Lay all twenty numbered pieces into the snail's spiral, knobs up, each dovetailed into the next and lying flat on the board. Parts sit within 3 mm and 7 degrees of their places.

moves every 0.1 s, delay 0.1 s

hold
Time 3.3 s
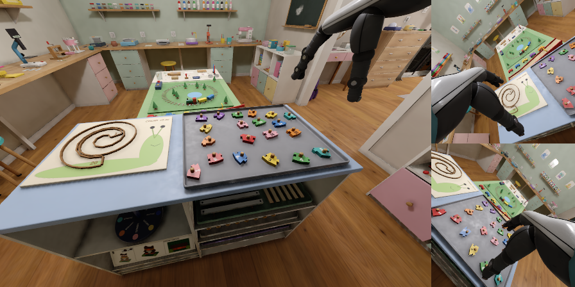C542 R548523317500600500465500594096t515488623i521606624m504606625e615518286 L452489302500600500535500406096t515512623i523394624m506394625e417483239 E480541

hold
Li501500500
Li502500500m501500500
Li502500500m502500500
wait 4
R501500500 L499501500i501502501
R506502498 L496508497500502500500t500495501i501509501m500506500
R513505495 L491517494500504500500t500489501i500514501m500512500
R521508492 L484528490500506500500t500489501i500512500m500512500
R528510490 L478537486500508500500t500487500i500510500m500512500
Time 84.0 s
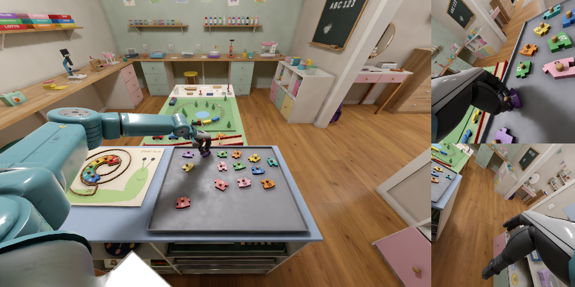C541 R630545214500600500549500587096t515488623i521606624m504606625e592528134 L485625381500600500436500423008t515465624i524441625m506443626e413552323 E529541

Lt500501500i500505500m500500499
Lt500497499i499501500m500501499
Lt500493498i499501499m500503498
L500495500m500503499
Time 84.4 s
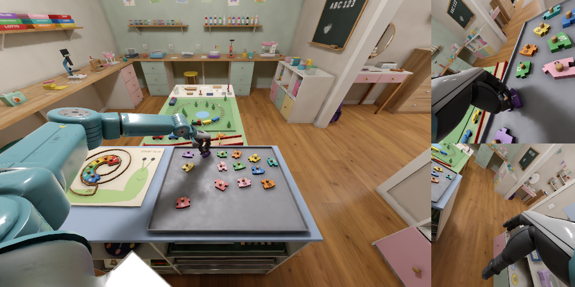C541 R630545214500600500549500587096t515488623i521606624m504606625e592528134 L485625381500600500436500423005t515465625i524444626m506445625e413552323 E529541

L499486500t500495498m500502499
L492478497501501500500
L480474492501502501500t500496499
L464479487502504501500
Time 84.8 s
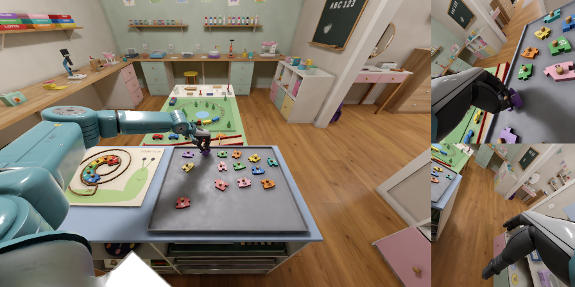C541 R630545214500600500549500587096t515488623i521606624m504606625e592528134 L482619380500600501435500424004t516463624i524443625m506445625e408549320 E529541

L450488481502507501500i499503499
L441496477501508502500t500495498m500503499
L438499476501508502500t500494498
L438501476502508501500
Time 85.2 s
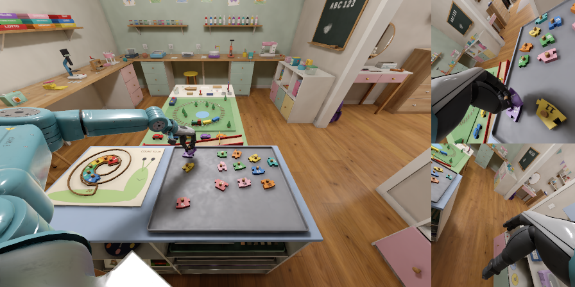C541 R630545214500600500549500587096t515488623i521606624m504606625e592528134 L461614372498600504428501430004t516463624i524443625m506445625e390546306 E529541

L437501476502508501500
L437501477501508501500
L438500477501508501500e475495457
L437500477502508501500e479499456
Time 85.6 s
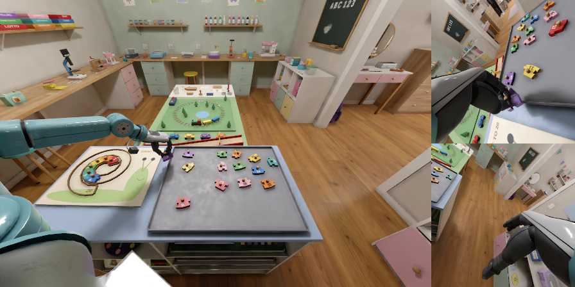C541 R630545214500600500549500587096t515488623i521606624m504606625e592528134 L435614362497600507421502439004t516463624i524443625m506445625e377542288 E529541

L438500476502509501500e483502457
L437500476502509501500e487503460
L437501476502508501500e491506466
L439501477502508501500e494508471
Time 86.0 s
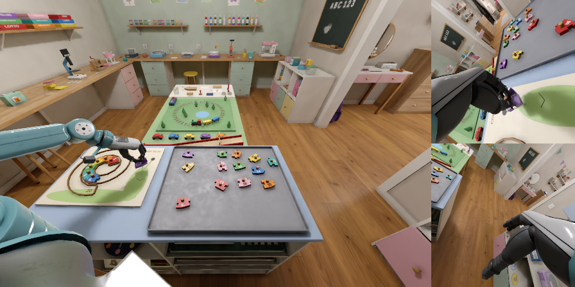C541 R630545214500600500549500587096t515488623i521606624m504606625e592528134 L412614354497599510415503447004t516463624i524443625m506445625e372543274 E529541

L441501478502508502500e496509476
L446502480502507501500
L454504483502506501500
L467509487502505501500
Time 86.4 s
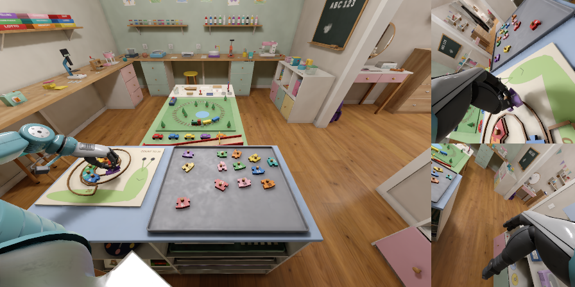C541 R630545214500600500549500587096t515488623i521606624m504606625e592528134 L386615344498599514409504458004t516463624i524443625m506445625e371548262 E529541

L482512493502503501500
L492511497501501501500
L497506499
L499502500500500501500
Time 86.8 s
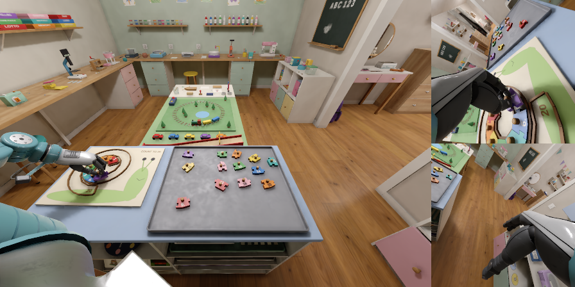C541 R630545214500600500549500587096t515488623i521606624m504606625e592528134 L379619341498599517408505461004t516463624i524443625m506445625e371550262 E529541

hold
hold
L500502500501506500500
L500504499503512500500
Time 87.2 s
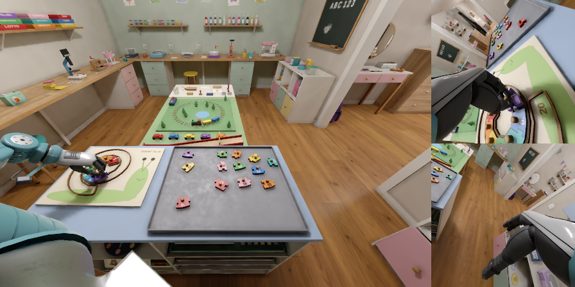C541 R630545214500600500549500587096t515488623i521606624m504606625e592528134 L378619341498598517407504464004t516463624i524443625m506445625e371550262 E529541

L500505499502510500500
L499504500
L498503500500501500500
L497501500500501500500
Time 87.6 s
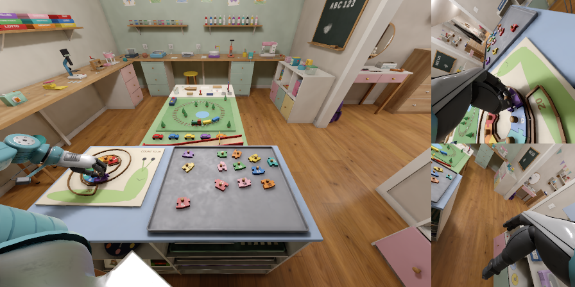C541 R630545214500600500549500587096t515488623i521606624m504606625e592528134 L378621341499598520404505473004t516463624i524443625m506445625e371551264 E529541

L498500500500502500500
L500500501
L500500502500501500500
L500500503
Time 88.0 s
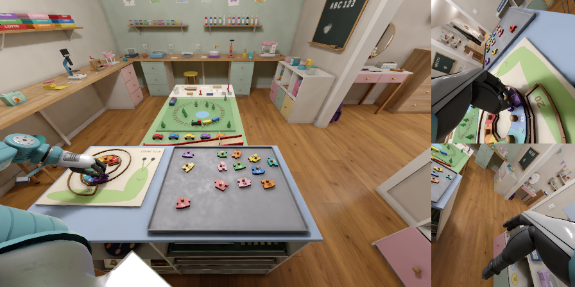C541 R630545214500600500549500587096t515488623i521606624m504606625e592528134 L378621341500598520403505475004t516463624i524443625m506445625e371551265 E529541

L500501502
L501502501
L501502501497499502500
L501502502494499503500
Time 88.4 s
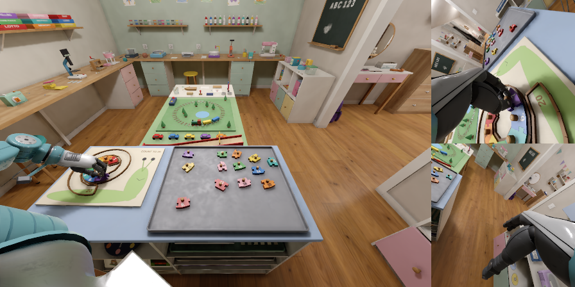C541 R630545214500600500549500587096t515488623i521606624m504606625e592528134 L378622342500598519403505475004t516463624i524443625m506445625e371552266 E529541

L501502502494500501500
L501501500495500499500
L500501499496499499500
L500501500496500499500
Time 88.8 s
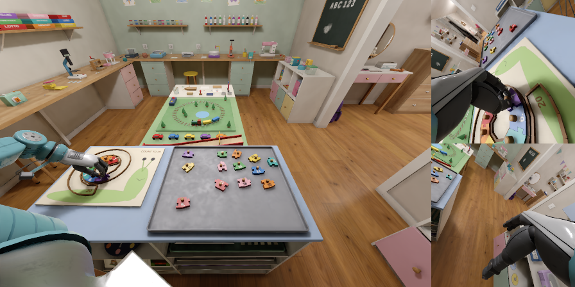C541 R630545214500600500549500587096t515488623i521606624m504606625e592528134 L378622342499599511403502474004t516463624i524443625m506445625e372550270 E529541

L499502502495500498500
L499503503494500497500
L499504503495500498500
L499504502
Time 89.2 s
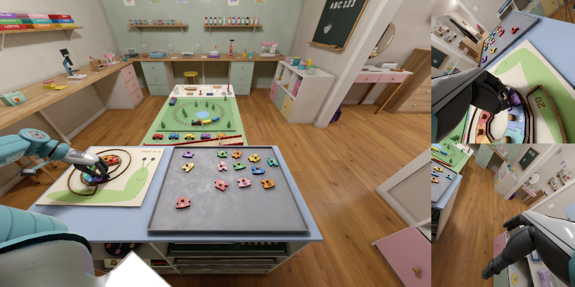C541 R630545214500600500549500587096t515488623i521606624m504606625e592528134 L378624342502600503404503474004t516463624i524443625m506445625e373550276 E529541

L499503501
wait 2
L500501500
hold
Lt500498499i500502499m500501499
L500500500t501500500i500500501m500501500
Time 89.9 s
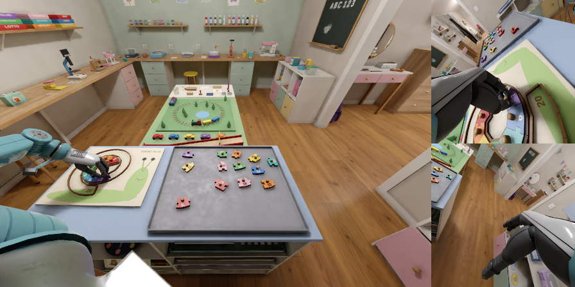C541 R630545214500600500549500587096t515488623i521606624m504606625e592528134 L378624343502600503404502474004t516463624i524443625m506445625e374550277 E529541

Lt500501500i500499500m500499500
L500499500t500502500i500498500m500498500
L500498500t500502500i500497499m500497500
L500498500t500503500i500497500m500497500
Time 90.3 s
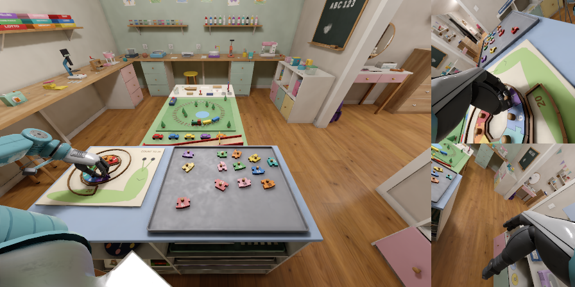C541 R630545214500600500549500587096t515488623i521606624m504606625e592528134 L378624343502600503404502474007t516465624i524441625m506444625e374550277 E529541

L500494500t500507500i500493500m500491500
L501488500i500495500
L509484501t499504500i500496500
L523482502
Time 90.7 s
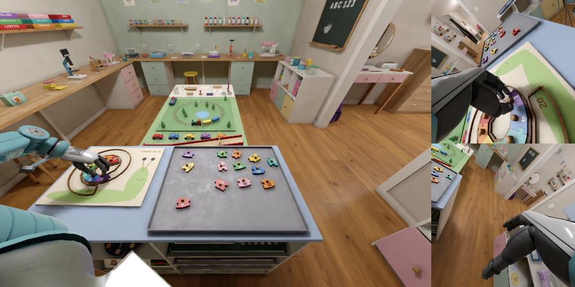C541 R630545214500600500549500587096t515488623i521606624m504606625e592528134 L379619343502600503404502474021t516471624i524435625m506435625e373549275 E529541

L539485505499499500500
L553492506t500501500
L562498507500499500500
L565500507500498500500
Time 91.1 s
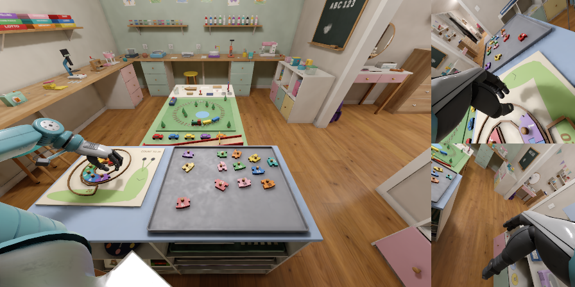C541 R630545214500600500549500587096t515488623i521606624m504606625e592528134 L399616345501600502404501473023t515472624i524434625m506435625e372547274 E529541

L566500508
L566500508500499499500
L566500508500499499500
L566500507
